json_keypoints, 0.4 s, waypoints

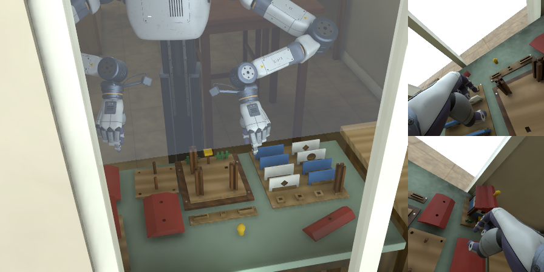R 548 -108 200, 0 0 -100, 100 0 0, 11, tips 15 28 125, 15 65 125, 6 43 74, -10 40 66, -21 39 59. L 478 285 145, 3 0 -100, -93 -37 -2, 31, tips 15 -15 124, 15 -78 125, 6 -44 74, -10 -40 66, -21 -39 60. Base. Camera 1729 257 1066, -81 -8 -57, -6 100 -4
{"right": {"points": [547.8, -107.8, 320.0, 532.1, -107.7, 200.0, 563.3, -107.7, 200.0], "thumb": [15.4, 28.1, 124.6], "index": [15.1, 65.1, 125.4], "middle": [6.4, 43.4, 73.7], "ring": [-9.6, 40.1, 65.8], "little": [-21.1, 38.5, 59.4]}, "left": {"points": [474.9, 285.0, 264.8, 454.4, 275.3, 144.2, 501.6, 294.1, 145.4], "thumb": [15.0, -15.2, 124.4], "index": [14.8, -78.1, 125.4], "middle": [6.3, -44.0, 74.2], "ring": [-9.7, -40.1, 66.4], "little": [-21.3, -38.9, 59.6]}, "base": [0.0, 0.0, 0.000]}

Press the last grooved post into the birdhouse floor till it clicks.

{"right": {"points": [547.7, -107.5, 319.9, 532.1, -107.5, 199.9, 563.1, -107.5, 199.9], "thumb": [15.3, 28.2, 124.6], "index": [15.3, 64.9, 125.4], "middle": [6.3, 43.5, 73.4], "ring": [-9.6, 40.1, 65.9], "little": [-20.6, 38.6, 58.6]}, "left": {"points": [503.5, 440.6, 265.4, 480.6, 431.4, 145.3, 527.5, 449.5, 145.5], "thumb": [15.2, -15.3, 124.5], "middle": [6.3, -44.0, 75.0], "ring": [-9.7, -40.2, 66.6], "little": [-21.1, -39.1, 59.4]}}
